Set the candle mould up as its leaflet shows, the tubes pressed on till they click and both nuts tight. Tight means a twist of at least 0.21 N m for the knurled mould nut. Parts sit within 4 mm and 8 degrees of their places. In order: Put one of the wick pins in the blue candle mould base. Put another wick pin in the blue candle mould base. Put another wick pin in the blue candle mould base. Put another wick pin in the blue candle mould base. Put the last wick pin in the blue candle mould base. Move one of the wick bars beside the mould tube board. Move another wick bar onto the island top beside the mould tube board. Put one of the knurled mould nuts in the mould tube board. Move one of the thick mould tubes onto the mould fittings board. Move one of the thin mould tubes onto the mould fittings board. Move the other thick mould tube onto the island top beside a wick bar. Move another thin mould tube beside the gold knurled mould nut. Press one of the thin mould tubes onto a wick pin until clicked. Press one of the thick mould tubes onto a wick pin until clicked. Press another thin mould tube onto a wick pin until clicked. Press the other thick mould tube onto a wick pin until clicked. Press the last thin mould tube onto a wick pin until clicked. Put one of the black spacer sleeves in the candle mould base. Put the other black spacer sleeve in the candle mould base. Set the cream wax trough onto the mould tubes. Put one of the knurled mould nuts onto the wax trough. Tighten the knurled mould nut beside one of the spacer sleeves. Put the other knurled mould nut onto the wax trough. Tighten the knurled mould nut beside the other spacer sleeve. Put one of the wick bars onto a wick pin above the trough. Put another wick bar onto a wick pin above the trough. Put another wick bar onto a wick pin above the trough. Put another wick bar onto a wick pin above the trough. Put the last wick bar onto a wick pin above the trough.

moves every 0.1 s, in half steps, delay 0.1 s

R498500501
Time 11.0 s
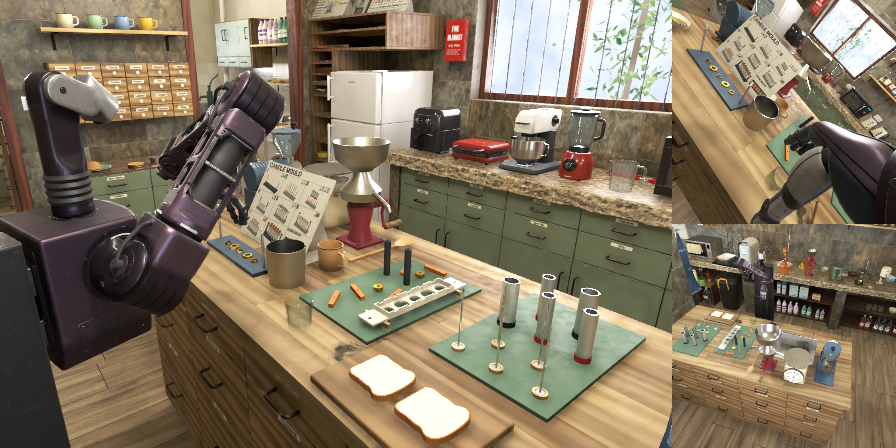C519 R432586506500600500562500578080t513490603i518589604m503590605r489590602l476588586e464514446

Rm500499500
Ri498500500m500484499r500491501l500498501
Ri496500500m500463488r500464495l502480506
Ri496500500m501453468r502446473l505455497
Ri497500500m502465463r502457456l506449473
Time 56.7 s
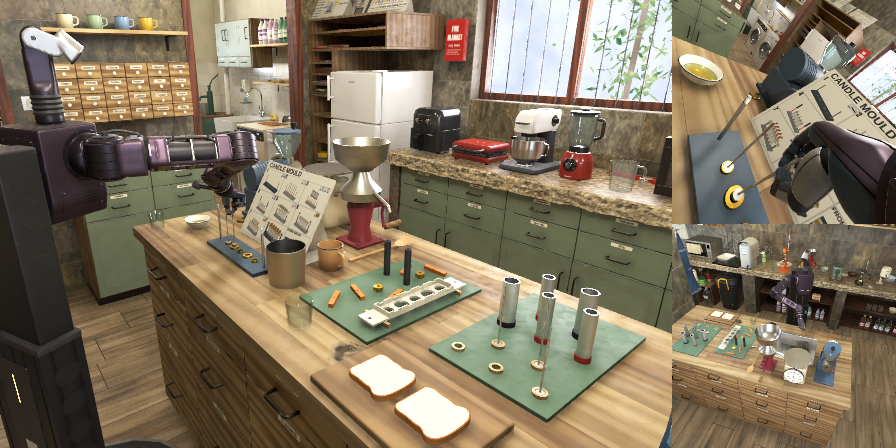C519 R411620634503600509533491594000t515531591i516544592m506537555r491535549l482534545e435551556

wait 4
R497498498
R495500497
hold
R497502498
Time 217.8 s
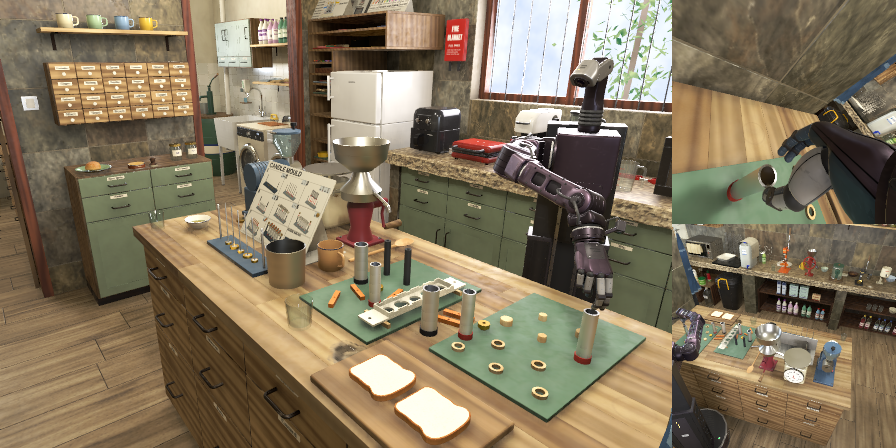C519 R633615469500600500486500401040t513513604i519566605m505566606r492534555l482533550e617561556

hold
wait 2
R502520501
R500544500
R500556500
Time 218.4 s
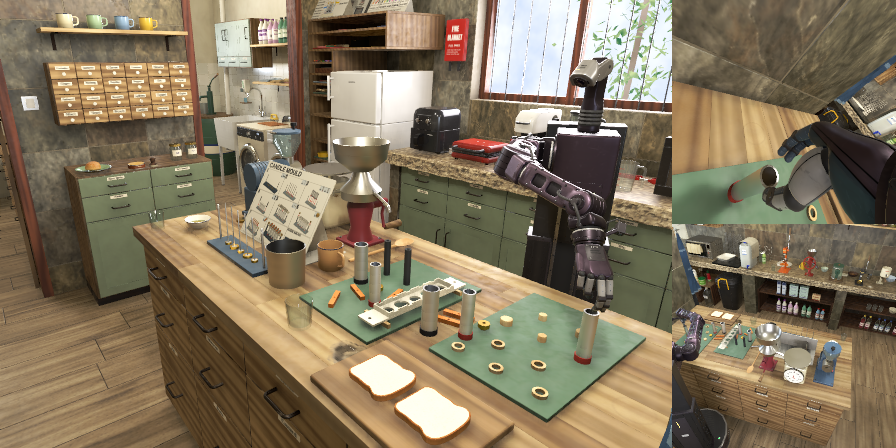C519 R633617469500600500486500401040t513513604i519566605m505566606r492534555l482533550e617562556

R500550500
R502530501
R503512502
R503500502500500500500
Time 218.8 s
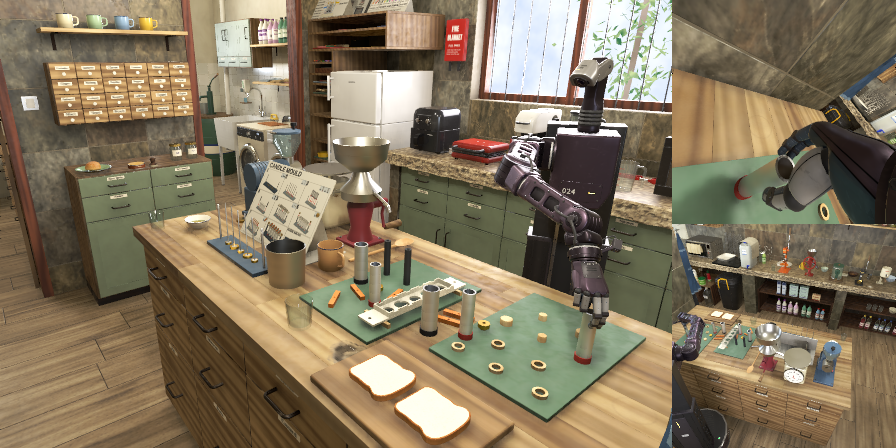C519 R633626469500600500486500401040t513513604i519566605m505566606r492534555l482533550e618568556

hold
hold
Rt500505500i501495500m500494500
hold
Rt500505500i500495500m500494500
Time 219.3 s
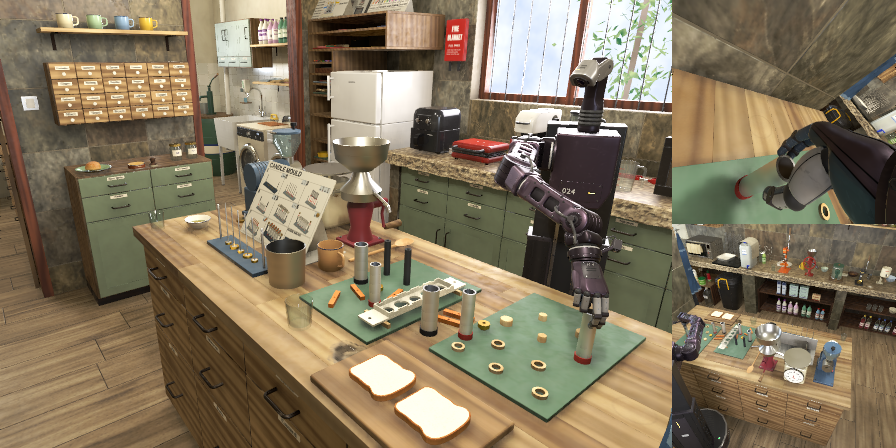C519 R633626469500600500486500401036t513515604i520564605m505563606r492534555l482533550e618568556

Rt500504500i500495500m500494500
Rt500504500i500495500m500494500
Rt500504500i500495500m500494500
Rt500499500i500495500m500499499
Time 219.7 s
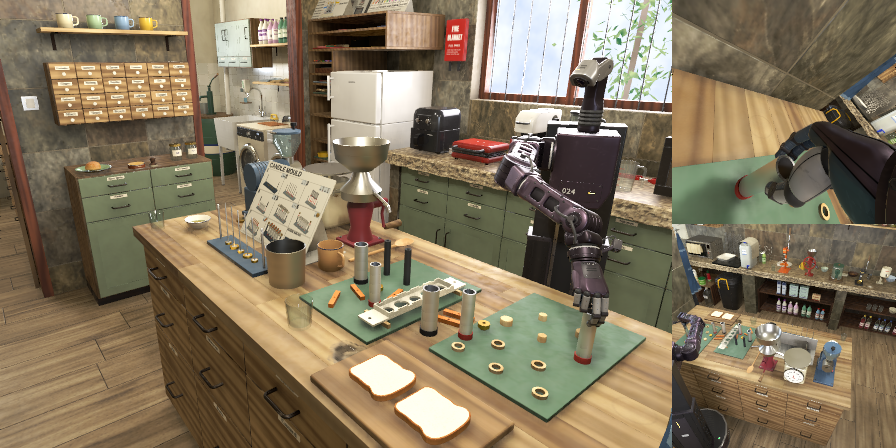C519 R633626469500600500486500401026t513519605i520558605m505557606r492534555l482533550e618568556

Rt500501500i500499500m500498499
Rt501515496i499495498m500492497r500500499l500500499
Rt502528491i498490497m499487495r500500497l500500498
Ri498489497l501500498
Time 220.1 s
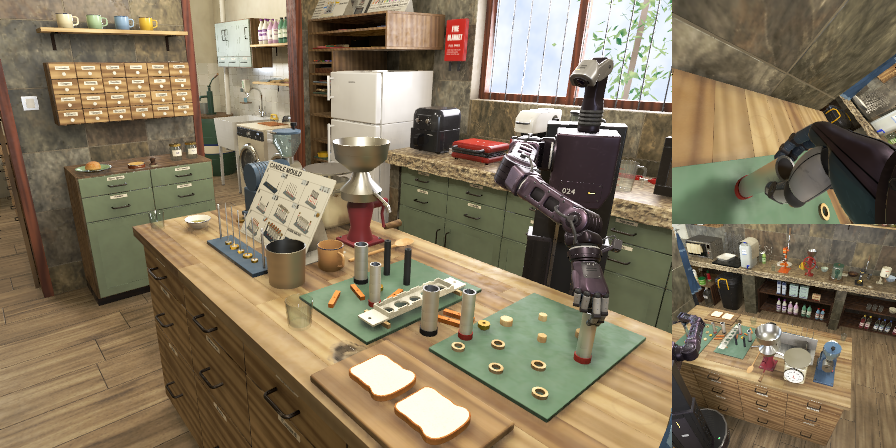C519 R633626469500600500486500401023t513520604i520556605m505555605r492534555l482533549e618568556

Ri498488497m500487495l501500498
Ri498488496r500500498l501501498
Rr500500498
Rr500500498l500500498
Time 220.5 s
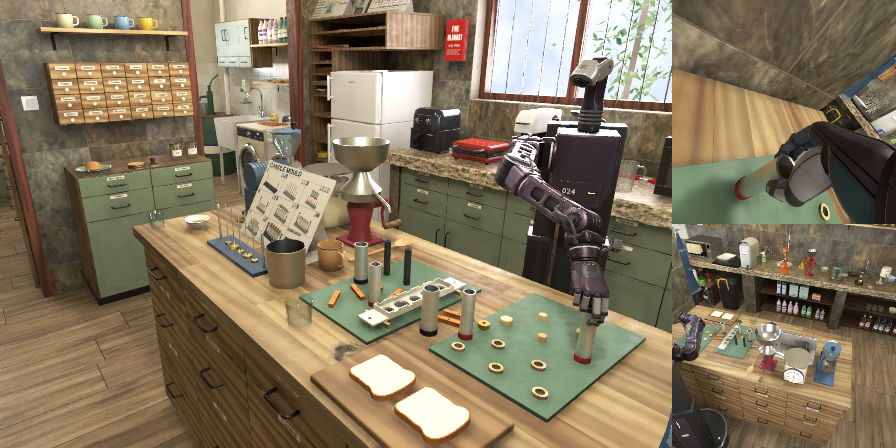C519 R633626469500600500486500401022t513521604i520556605m506555606r492534552l483533547e618568556

hold
Rr500500498l500500498
R503494502
R503468502
R506434506r500501498l500501499e492458505
R515406528e476428520
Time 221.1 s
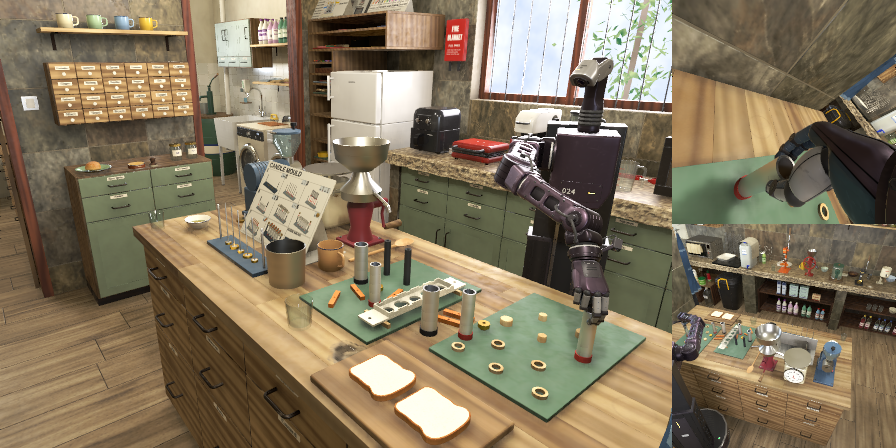C519 R633624469500600500486500401022t513521604i520556605m506555606r492534549l482534544e618567556

R529396556
R542406588t502528489i499487495m499485493r499501499l500501499
R552420606t503531487i498485495m499483493
R555432615t504534485i498484494m499482491e459428554
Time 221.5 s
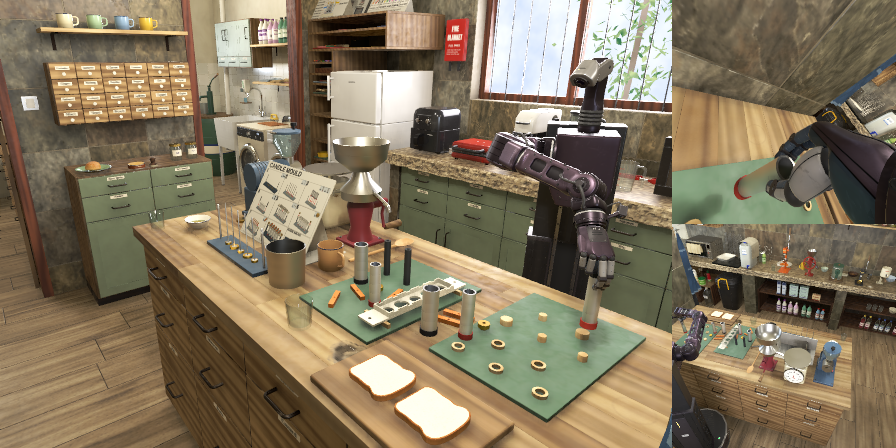C519 R637606478500600499486499401022t513521604i520555605m506555606r492535547l482535543e611552562

R557434616r500501500e470432552
R559434617e481434549
R560434615m497481491e487438546
R556438613e494442543
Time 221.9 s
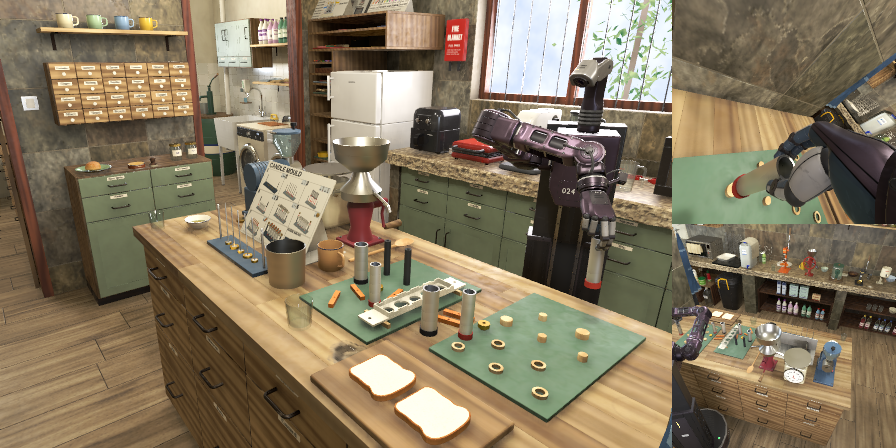C519 R648593500500600499486499401021t513521604i521555605m507556606r491536547l482535543e604539572

R553440607e501444540
R545452587e512438541
R533464563e516444534
R520480536e511466521
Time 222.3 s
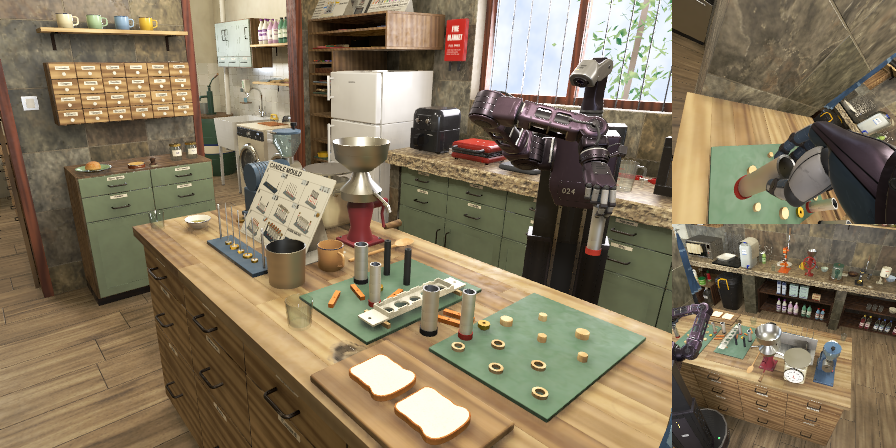C519 R657582520500600499486499401020t513522604i520555605m502554605r492536547l482535543e604527580

hold
R503498502
hold
hold
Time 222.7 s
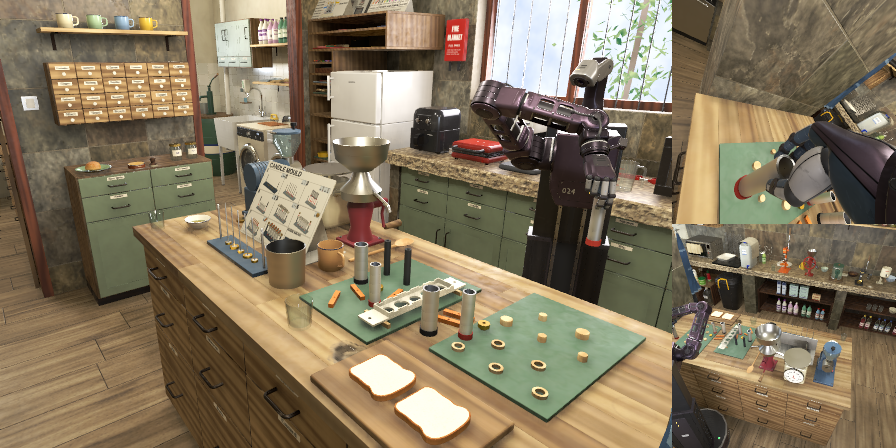C519 R659579524500600500486500401020t514522604i520555605m502554605r492536547l482535543e606523583

B498499498
Rt502533485i497483494m502483492 B491494492
B482488484
B472481476
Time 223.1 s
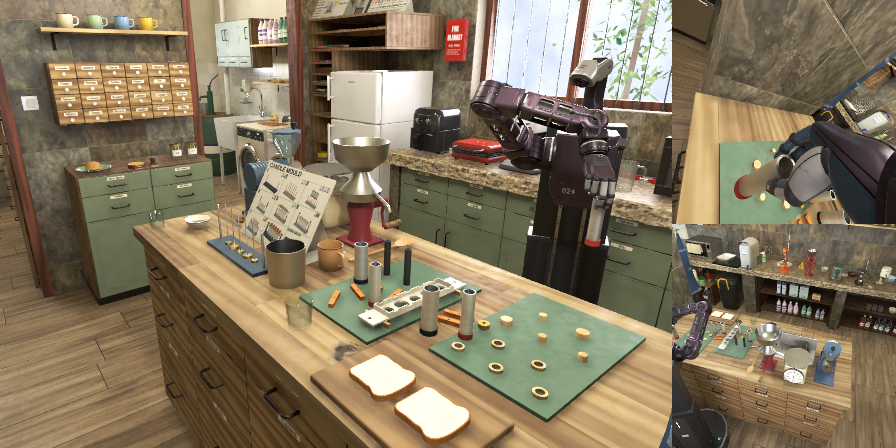C519 R659580525500600500485500401020t513522604i520555605m503554605r492536547l482535543e605523586

B463476469
B455471463
B450468458
B447466455
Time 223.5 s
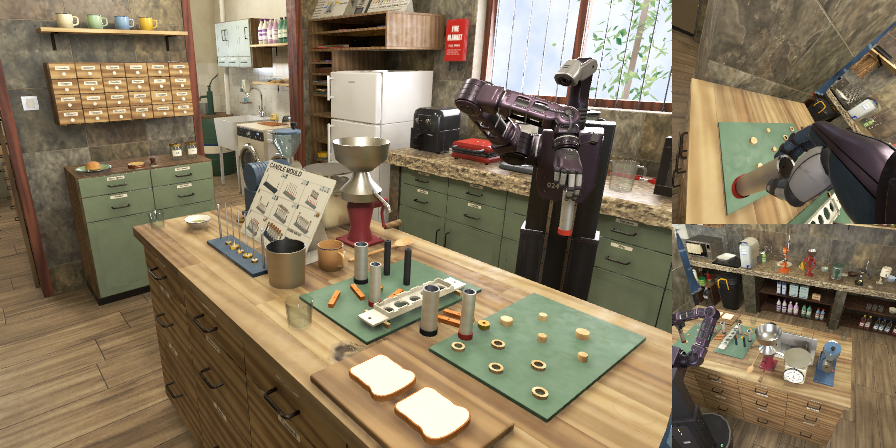C519 R648579547500600500476500403021t513522604i520555605m505555606r492536547l482535543e600522612

B443465452
B443465452
B445465453
B450468457
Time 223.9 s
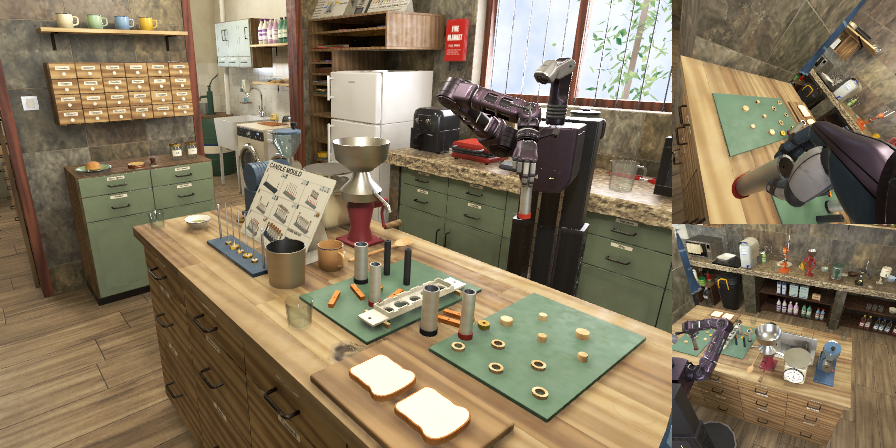C519 R635580583500600500463500407021t513522604i520555605m505555606r492536547l482535543e596523653

B455471462
B461475468
B469480474
B479486481
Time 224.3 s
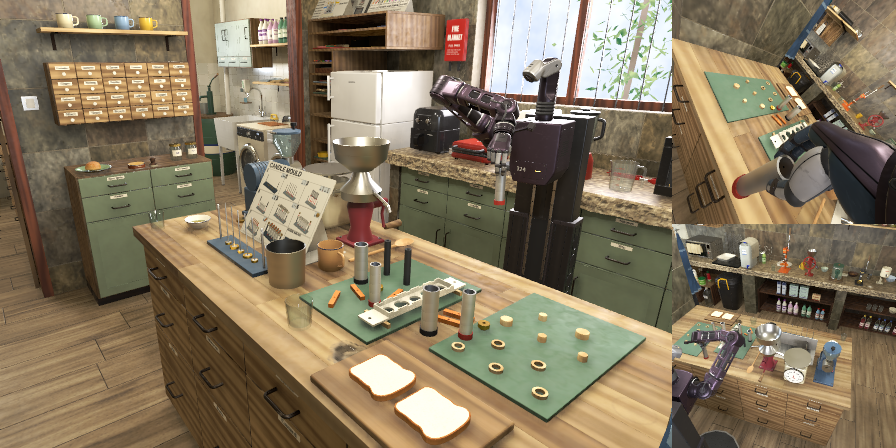C519 R628579614500600500452500412021t513522604i520555605m505555606r492536547l482535543e598523687

B489493490
B497497497
B500496500
B500493501
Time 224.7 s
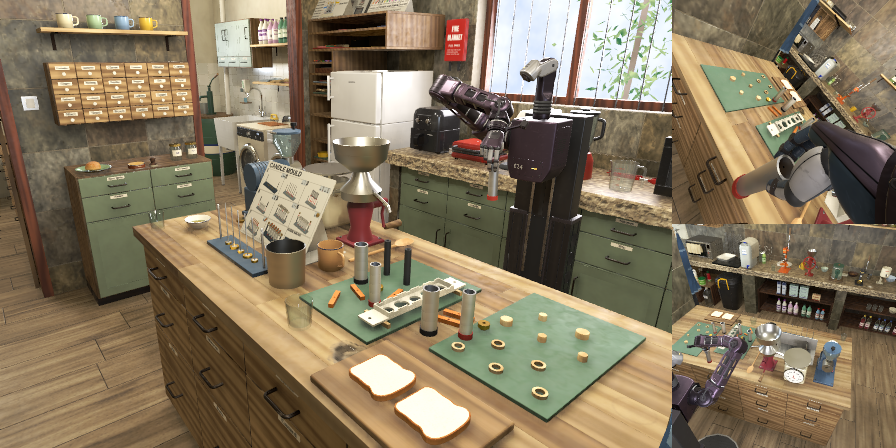C519 R627579624500600500449500414021t513522604i520555605m505555606r492536547l482535543e599523698

B499488500
B498484500
B498480500
B498476499
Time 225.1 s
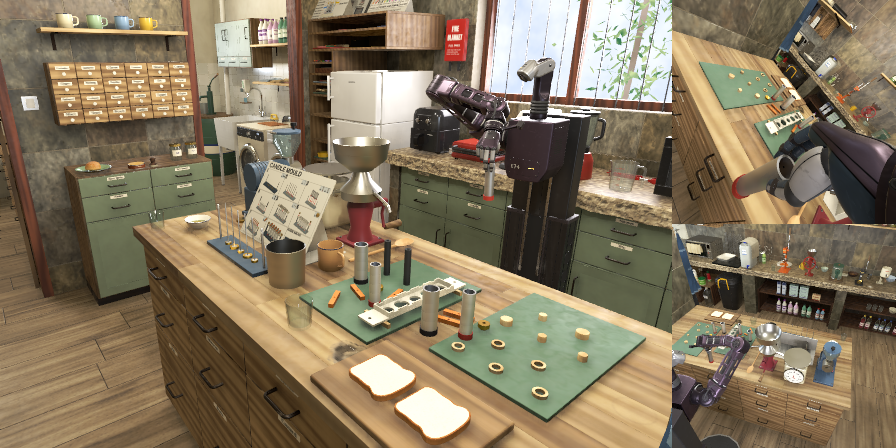C519 R624579627500600500449500414021t513522604i520555605m505555606r492536547l482535543e596523702

B498472499
B497468499
B497464500
B497461499
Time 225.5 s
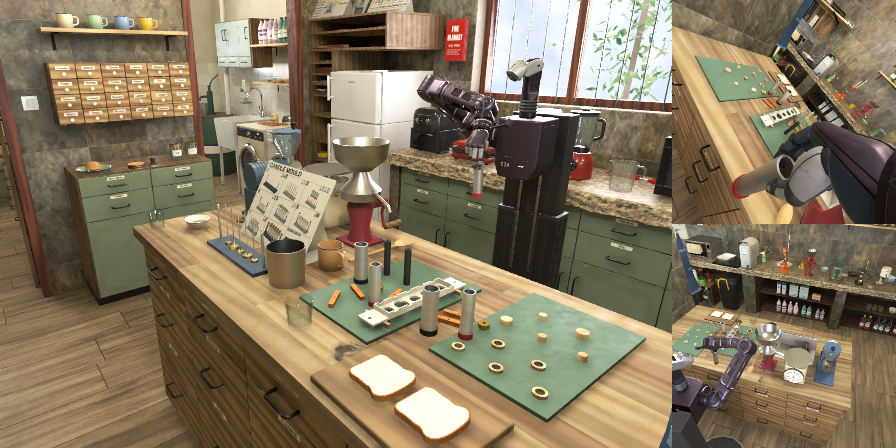C519 R616580636500600500449500414021t513522604i520555605m505555606r492536547l482535543e589523711

B496459499
B496455499
B496451499
B496449499
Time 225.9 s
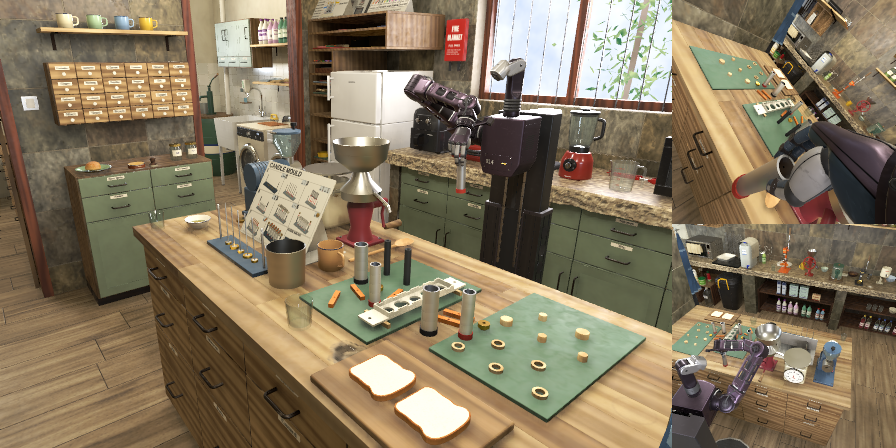C519 R605579650500600500449500414021t513522604i520555605m505555606r492536547l482535543e578523726

B495446499
B495444499
B494442499
B494439499
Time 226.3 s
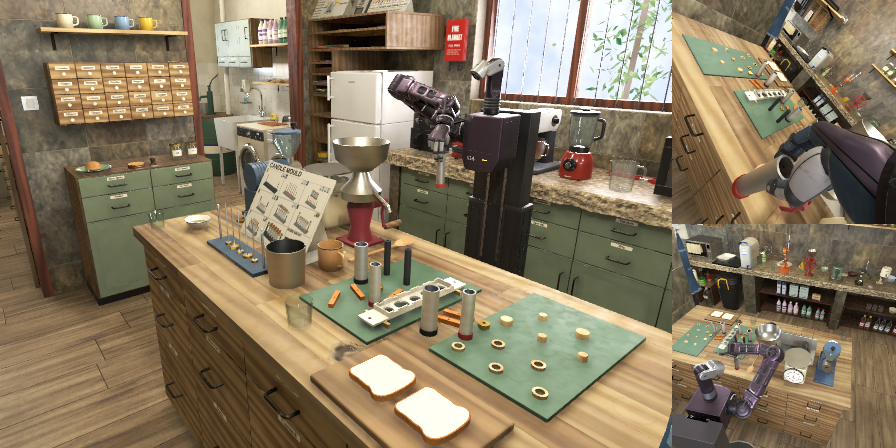C519 R591579669500600500449500414021t513522604i520555605m505555606r492536547l482535543e564523744

B494437498
B495436498
B495435499
B494433499
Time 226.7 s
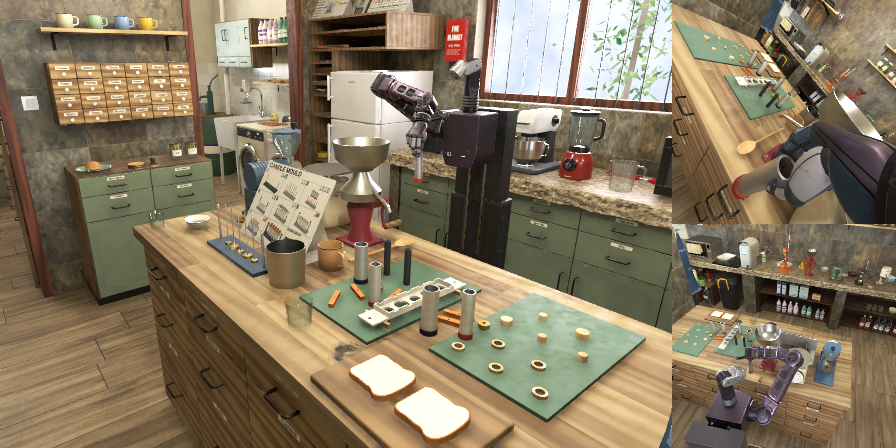C519 R574579691500600500448500414021t513522604i520555605m505555606r492536547l482535543e548523766

B493432499
B494432498
B494431498
B494431498
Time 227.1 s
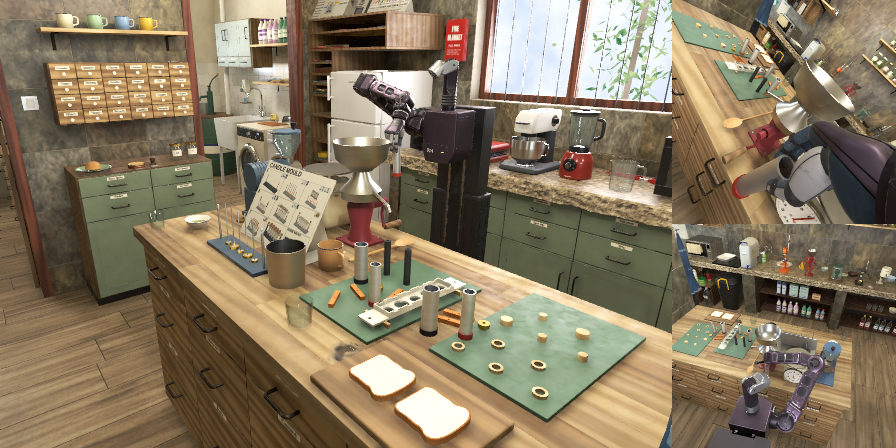C519 R557579714500600500448500415021t513522604i520555605m505555606r492536547l482535543e530523789

B494431499
B494432499
B494432499
B494433498
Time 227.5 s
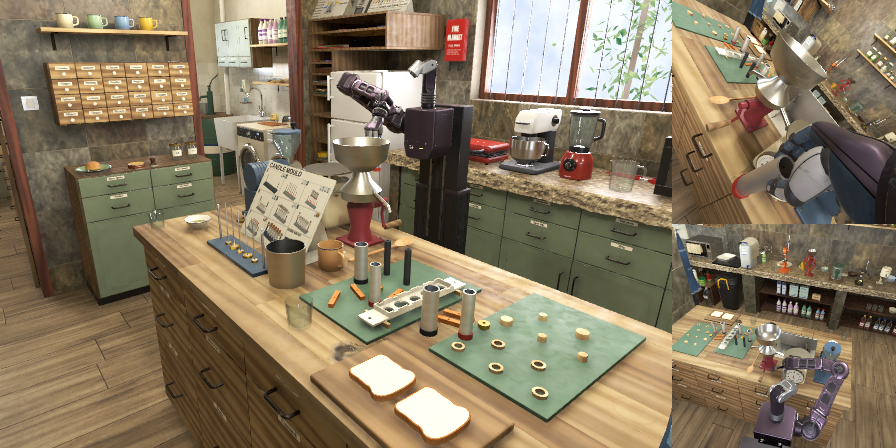C519 R539579738500600500448500415021t513522604i520555605m505555606r492536547l482535543e513523813

B494435498
B494436499
B495437499
B495439499
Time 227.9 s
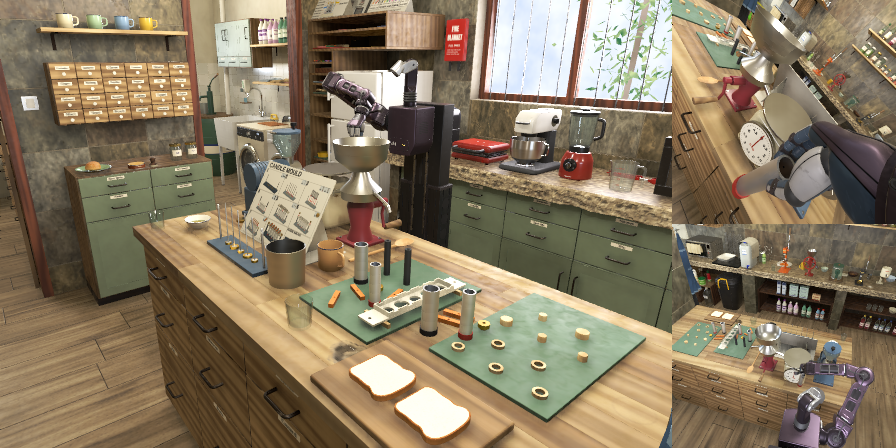C519 R521579761500600500447500415021t513522604i520555605m505555606r492536547l482535543e496523836

B495441499
B494443499
B495446499
B495449499
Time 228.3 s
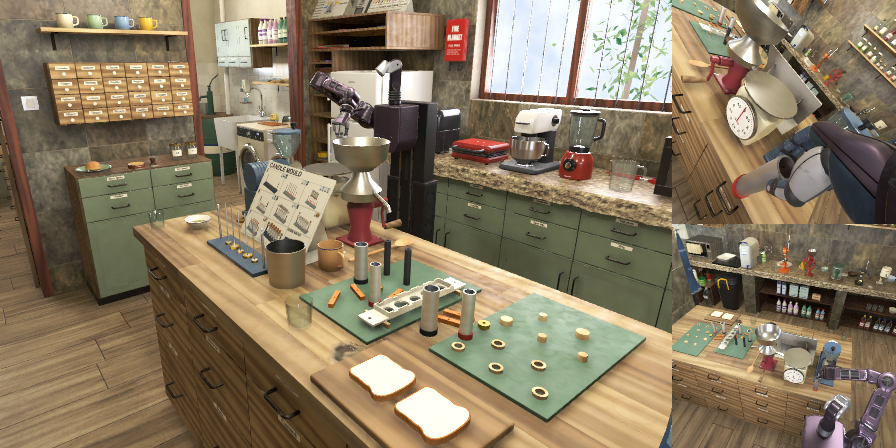C519 R506579782500600500447500415021t513522604i520555605m505555606r492536547l482535543e481523857

B496451499
B496454499
B496457499
B496461499
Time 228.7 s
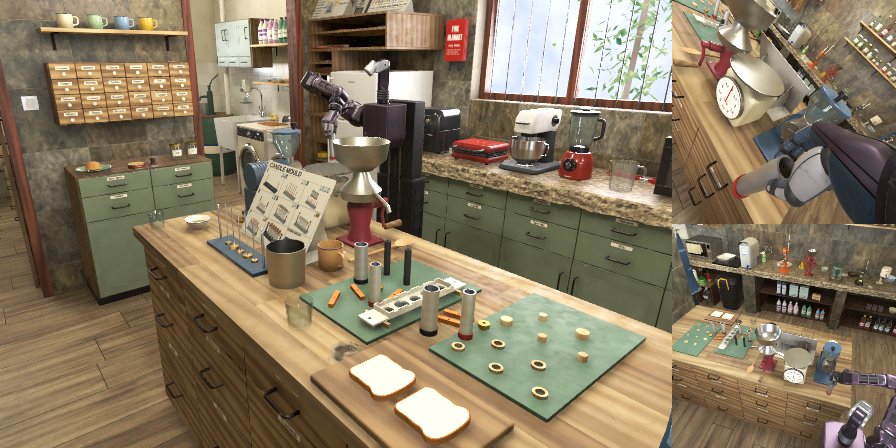C519 R493579799500600500447500415021t513522604i520555605m505555606r492536547l482535543e468523874

B497464499
Rt502533485i497482493 B498468499
B498471499
B498475499
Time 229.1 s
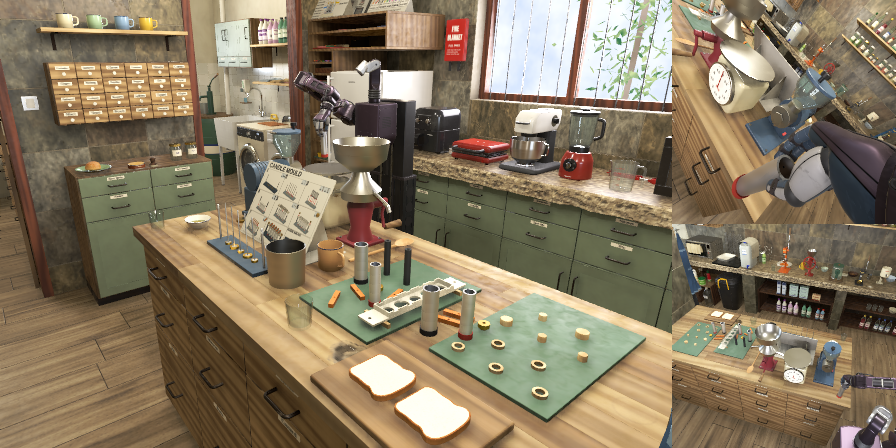C519 R484579812500600500446500416021t513522604i520555605m505555606r492536547l482535543e459523887

B498479500
B498484500
B499488500
B499492500
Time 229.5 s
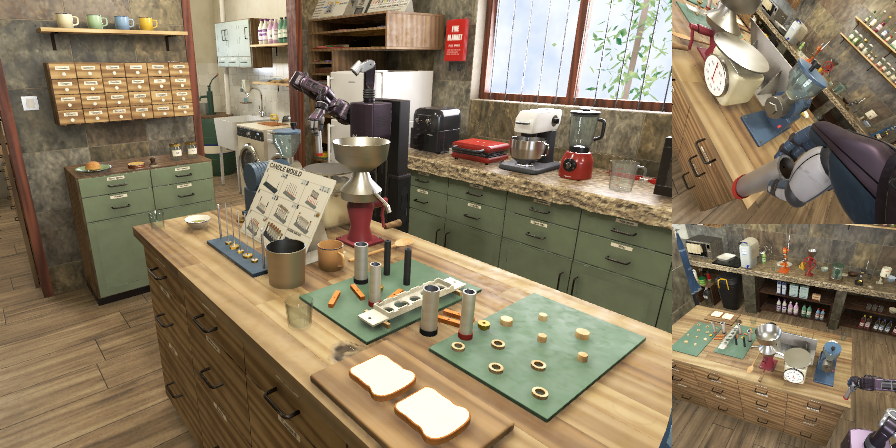C519 R478579820500600500446500416021t512522604i520555605m505555606r492536547l482535543e454523895

B500495500
B500497501
B500495506
B500490513
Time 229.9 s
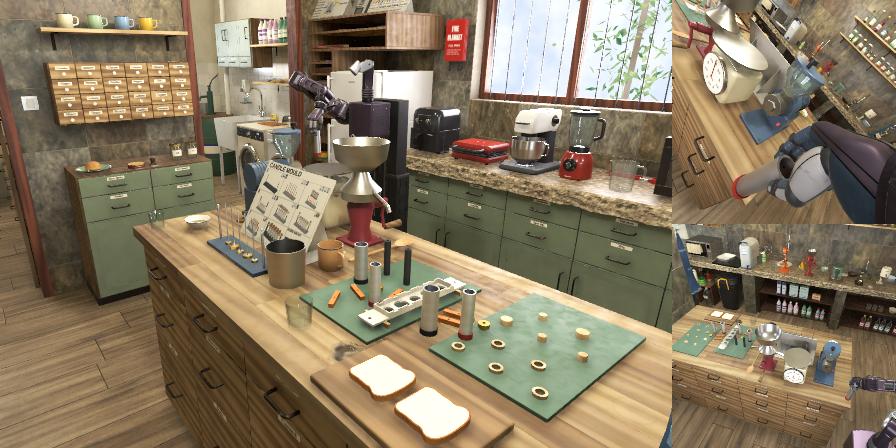C519 R477579821500600500446500416021t512522604i520555605m505555606r492536547l482535543e452523897

B500484519
B500479525
B500474531
B500469537
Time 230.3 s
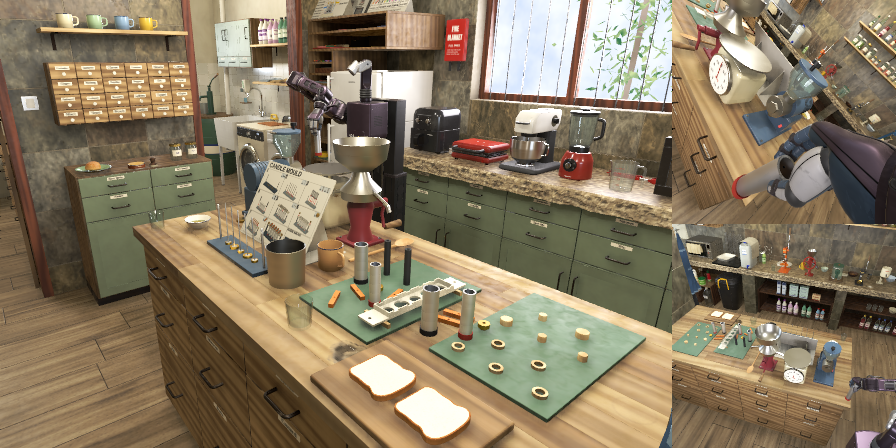C519 R477579822500600500451500413021t511522604i520555605m505555606r492536547l482535543e448523896

B501464543
B501460549
B501456554
Rt505533486m500482491 B502452558
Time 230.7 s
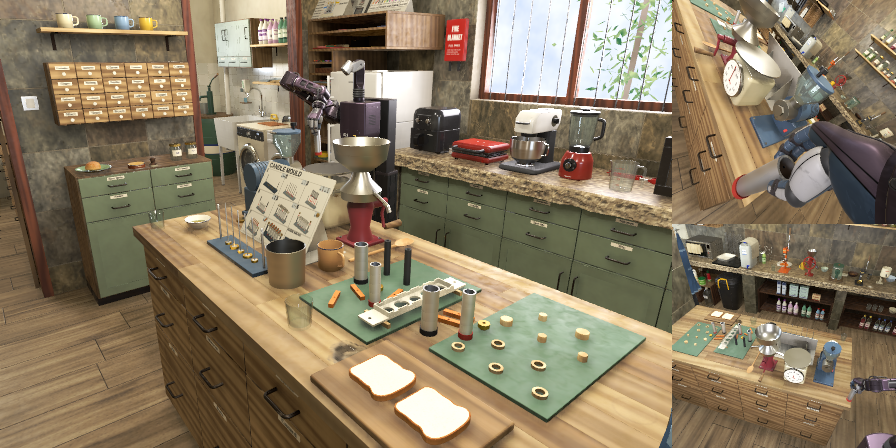C519 R477579824500600500462500407021t511522604i520555605m505555606r492536547l482535543e439523894

B502447563
B502444567
B502443569
B503440572
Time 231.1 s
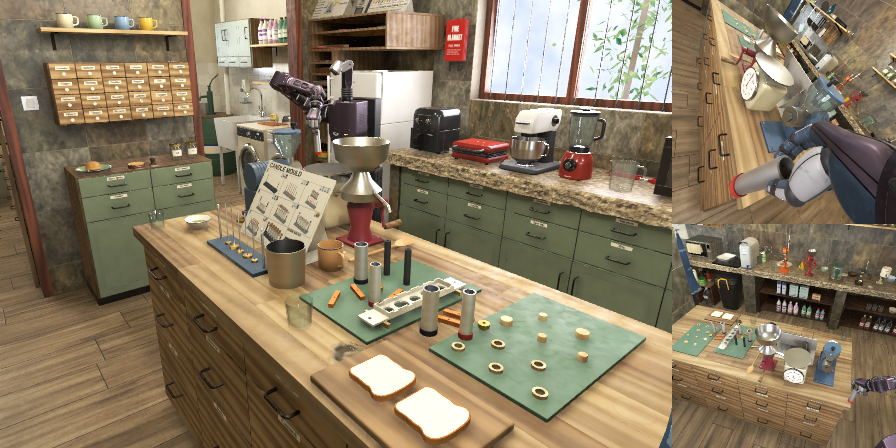C519 R476579827500600500480500402021t512521604i521555605m507555606r492536547l482535543e425523889

B504437575
B504435579
B503435579
B503433581
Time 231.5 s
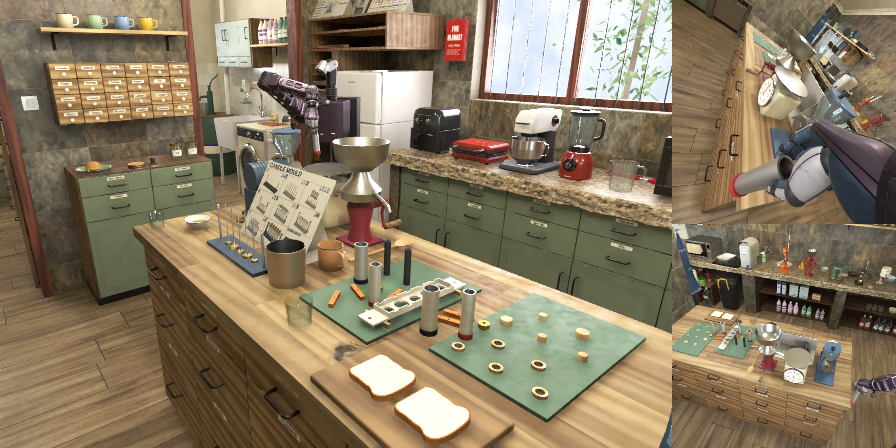C519 R474579830500600500502500400021t512521604i521555605m507555606r492536547l482535543e411523879

B504433581
B504433581
Rt506534485 B504433581
B504435579
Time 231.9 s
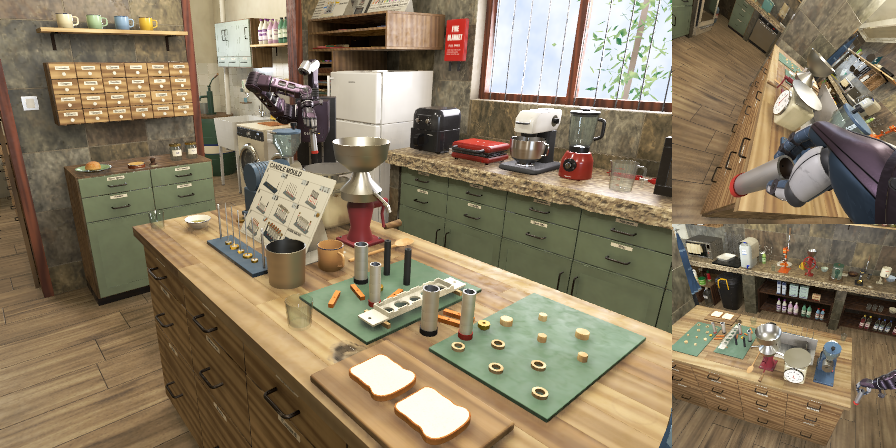C519 R471579833500600500526500403021t512521604i521555605m507555606r492536547l482535543e398523865

B504435579
B503437576
B502439573
B502441571
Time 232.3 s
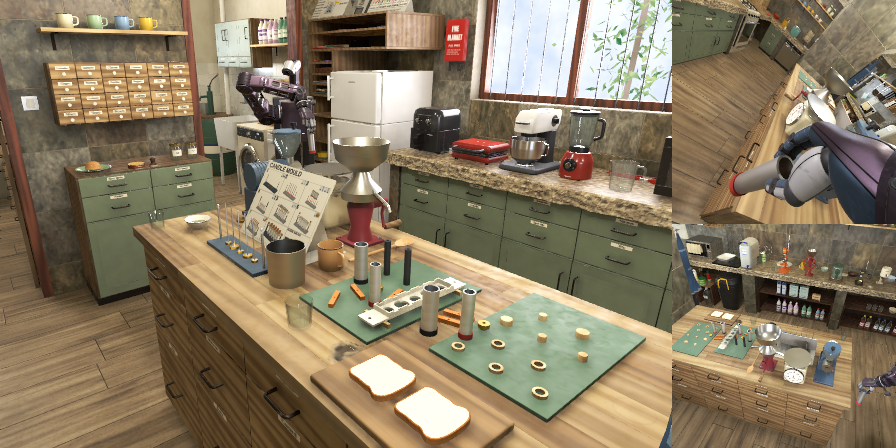C519 R468579835500600500547500412021t514521604i521555605m507555606r492536547l482535543e390523850

B503445567
B503448562
B502450559
B501455554
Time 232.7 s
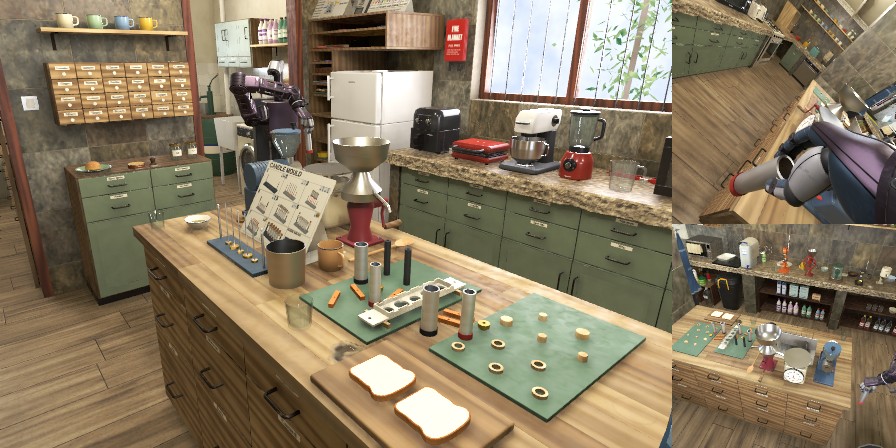C519 R465579836500600500564500423021t514521604i521555605m507555606r492536547l482535543e385523835

B501460549
B501464544
B500468539
B500473533
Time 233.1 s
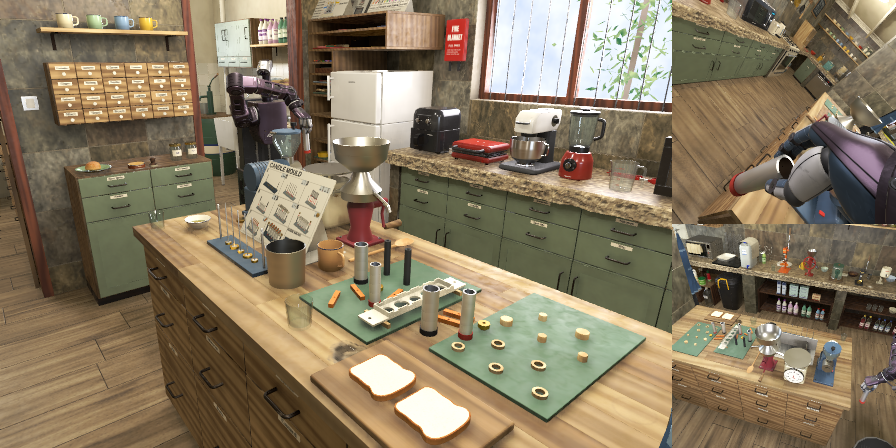C519 R462579836500600500575500434021t514521604i521555605m507555606r492536547l482535543e384523823

B500478526
B500483520
B500488514
B500494507
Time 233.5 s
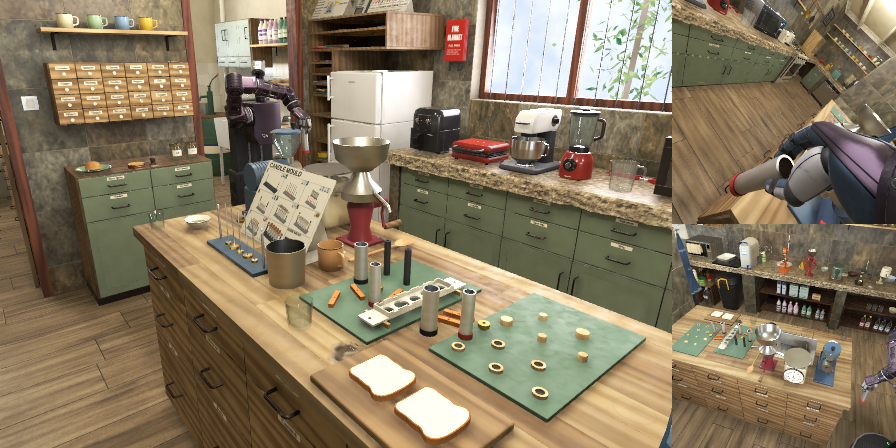C519 R461579836500600500580500440021t514521604i521555605m507555606r492536547l482535543e384523817

B500498502
B500496500
B500492500
B500486500
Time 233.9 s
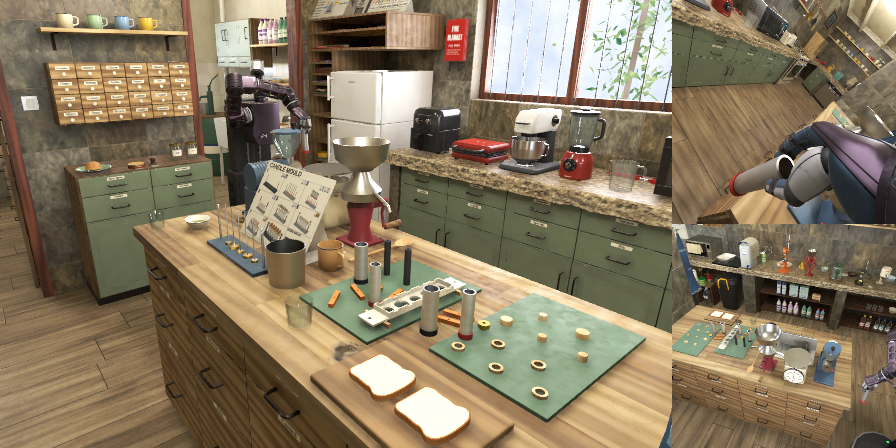C519 R461579836500600500581500441021t514521604i521555605m507555606r492536547l482535543e384523815

B500481500
B500476500
B500472500
B500468500
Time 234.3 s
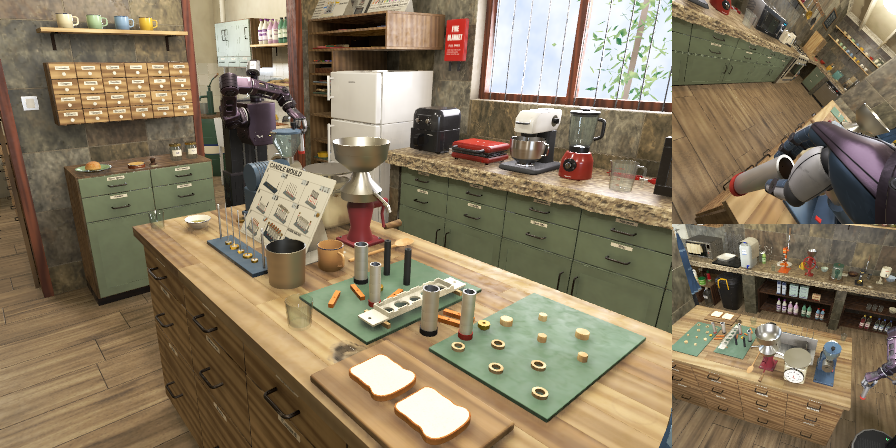C519 R455579831500600500581500441021t514521604i521555605m507555606r492536547l482535543e377523811

Ri497483494m497482491 B500465500
B500461500
B500456500
B500453500
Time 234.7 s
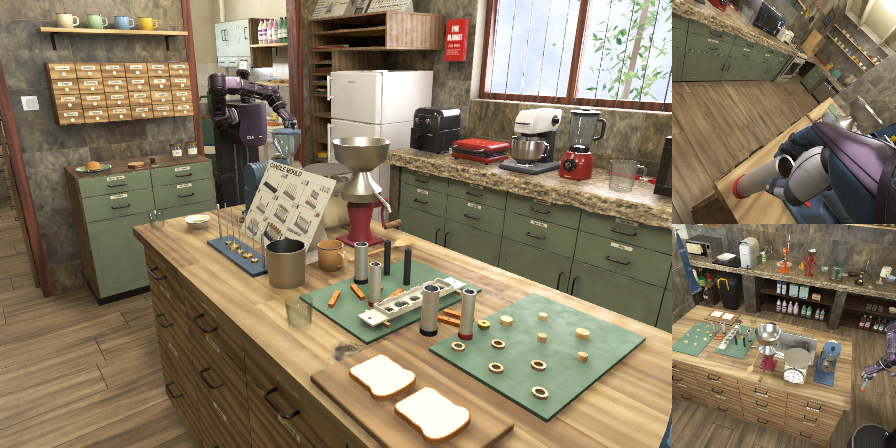C519 R443579822500600500581500441021t514521604i521555605m504554606r492536547l482535543e365523802

B500449501
B500446501
Rt502533485 B500443500
B500440500
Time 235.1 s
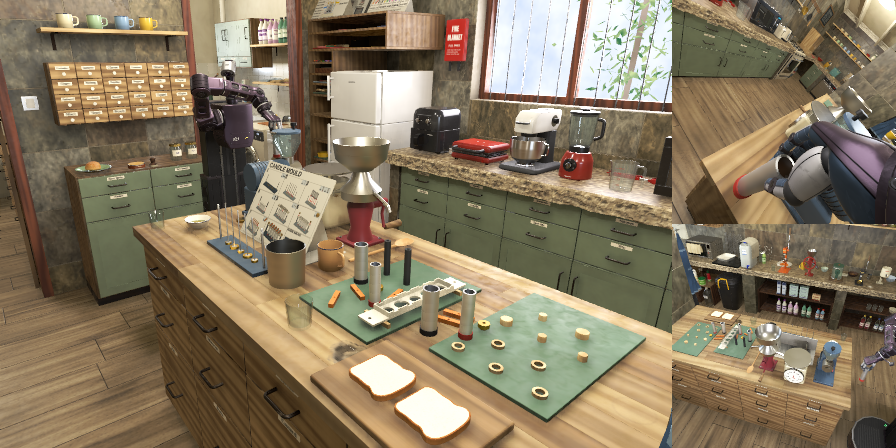C519 R426579809500600500581500441021t515521604i521555605m504554605r492536547l482535543e349523789

B500438500
B500437500
Rt501533485 B500435500
B500434500
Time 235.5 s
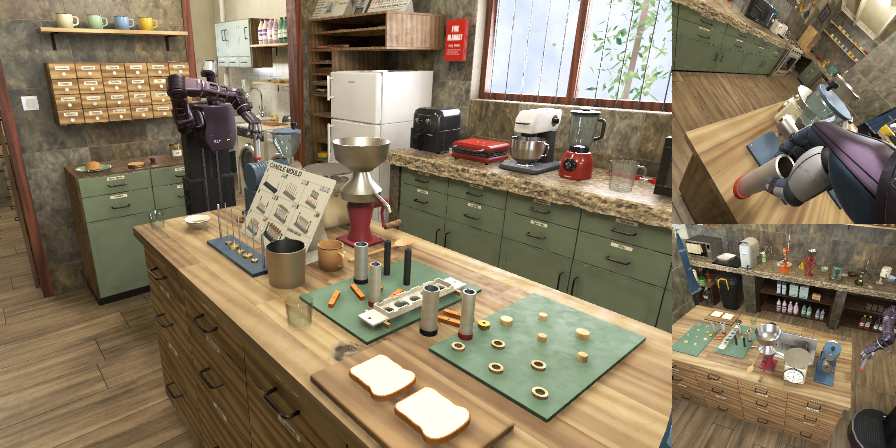C519 R405579793500600500581500441021t515522604i521556605m504554605r492536547l482535543e328523773

B500433500
B500432501
B500432501
B500431500
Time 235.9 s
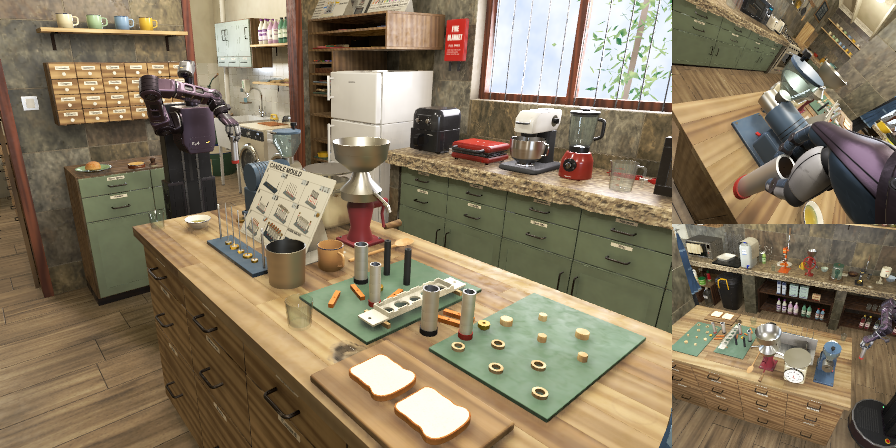C519 R382579776500600500581500441021t514522604i521555605m504554605r492536547l482535543e305523756

Rt500533485 B500432500
B500434500
B500435500
B500436500
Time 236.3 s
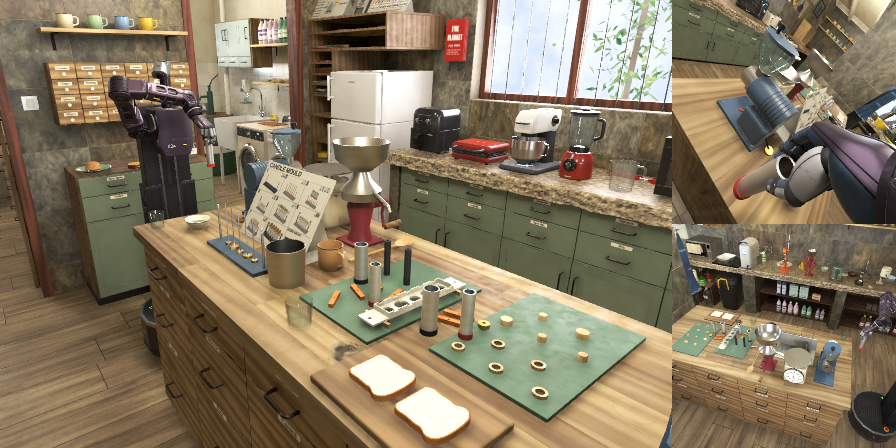C519 R359579758500600500581500441021t512522604i521555605m504555606r492536547l482535543e282523738

B500437501
B500439501
B500442500
B500445500
